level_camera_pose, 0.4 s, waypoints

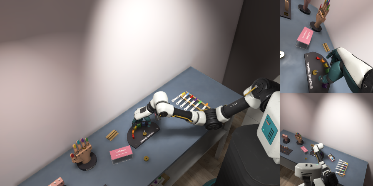R -33 1167 901, -1 100 -1, -100 -1 -1, 47, tips 15 4 125, 15 89 126, 6 44 74, -10 40 66, -21 39 60. Base. Camera 1262, -2 71 71, 100 4 0
R492792475499600499400499499047t500500500i500500500m500500500r500500500l500500500 B500500500

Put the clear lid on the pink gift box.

R484793463492598484409499541047r500500499
